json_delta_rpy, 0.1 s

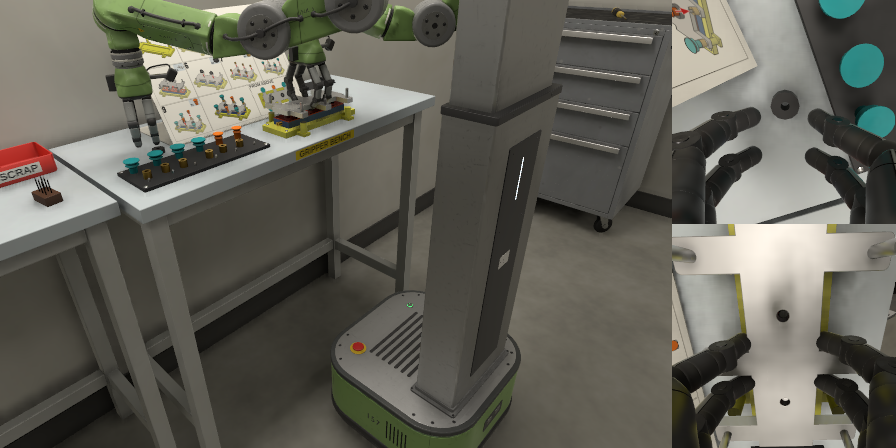R 374 58 920, 0 0 -100, -100 -1 0, 49, tips 19 -32 146, 18 33 146, -18 33 146, -18 -33 146. L 480 452 908, 0 0 -100, -91 42 0, 37, tips 18 26 147, 18 -27 147, -18 -26 147, -18 27 147. Base. Camera -509 877 1258, 60 -62 -51, -72 -69 -2

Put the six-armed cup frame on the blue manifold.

{"right": {"position": {"x": -0.2, "y": -0.6, "z": -2.0}, "grip": 0.27}}
